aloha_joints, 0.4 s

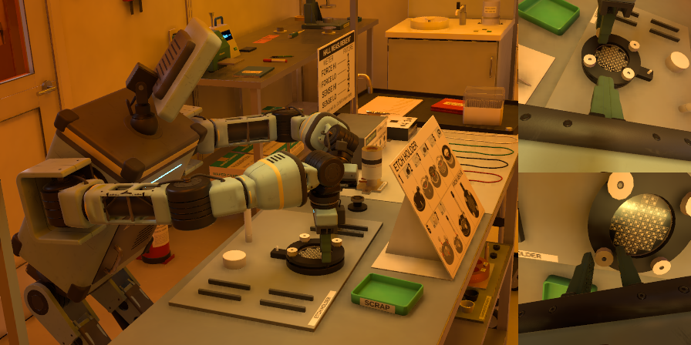R joints 128 5 -91 57 -84 94 -153, 614 -23 60, 0 0 -100, -43 90 0, 33. L joints 117 51 -81 97 -55 53 -46, 570 130 108, 14 -81 -57, -99 -17 0, 0. Torso joints 354. Base. Camera 1175 -1488 832, -42 84 -34, 90 43 -5
[2.040, 0.896, -1.412, 1.689, -0.965, 0.922, -0.802, 0.00, 2.230, 0.082, -1.580, 1.003, -1.471, 1.637, -2.663, 0.30, 0.354, 0.000, 0.000, 0.000]

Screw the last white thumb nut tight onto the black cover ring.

[2.041, 0.896, -1.413, 1.690, -0.966, 0.922, -0.801, 0.00, 2.227, 0.087, -1.575, 1.012, -1.479, 1.637, -2.841, 0.18, 0.354, 0.000, 0.000, 0.000]
